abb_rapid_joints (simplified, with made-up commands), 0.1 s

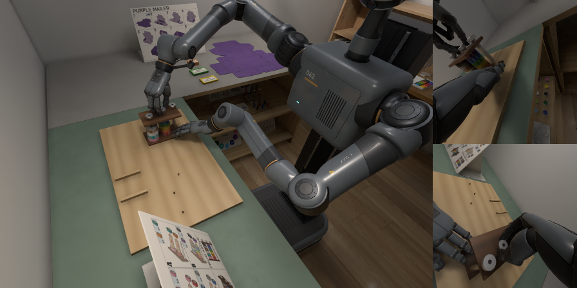R joints 94 99 -99 116 106 -39 -6, 563 -314 142, 0 -1 -100, 81 58 -1, 17, tips 16 29 123, 25 64 125, 6 61 124, -13 42 57. L joints 58 14 -78 101 25 -65 56, 447 -221 6, 4 -5 -100, -69 72 -6, 28, tips 58 -103 74, 33 -143 96, 6 -152 102, -22 -144 97. Torso joints 573. Base. Camera 707 388 660, -34 -62 -71, -90 44 5
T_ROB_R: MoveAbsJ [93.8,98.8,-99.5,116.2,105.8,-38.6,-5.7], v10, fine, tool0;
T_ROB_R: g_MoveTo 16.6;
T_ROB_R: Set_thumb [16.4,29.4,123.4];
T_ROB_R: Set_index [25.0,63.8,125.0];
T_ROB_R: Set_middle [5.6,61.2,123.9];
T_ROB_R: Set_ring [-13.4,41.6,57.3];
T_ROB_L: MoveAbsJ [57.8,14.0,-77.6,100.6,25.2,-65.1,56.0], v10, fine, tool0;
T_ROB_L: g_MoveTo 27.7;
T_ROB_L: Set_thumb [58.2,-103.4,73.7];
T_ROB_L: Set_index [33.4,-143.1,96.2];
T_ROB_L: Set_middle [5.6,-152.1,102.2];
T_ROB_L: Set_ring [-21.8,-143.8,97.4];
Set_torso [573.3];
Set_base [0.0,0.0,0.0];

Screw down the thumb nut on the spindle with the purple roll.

T_ROB_R: MoveAbsJ [93.2,100.3,-101.6,121.7,85.1,-37.0,23.5], v300, fine, tool0;
T_ROB_R: g_MoveTo 2.0;
T_ROB_R: Set_thumb [18.5,43.3,119.5];
T_ROB_R: Set_index [24.0,55.9,122.9];
T_ROB_R: Set_middle [5.6,56.0,121.6];
T_ROB_R: Set_ring [-13.4,42.6,56.3];
T_ROB_L: MoveAbsJ [58.4,13.3,-77.5,99.0,29.4,-66.6,54.7], v80, fine, tool0;
T_ROB_L: g_MoveTo 12.9;
T_ROB_L: Set_thumb [58.6,-103.1,73.9];
T_ROB_L: Set_index [33.2,-143.7,95.7];
T_ROB_L: Set_middle [5.6,-126.2,121.9];
T_ROB_L: Set_ring [-22.0,-143.6,97.4];
Set_base [0.0,0.1,0.0];
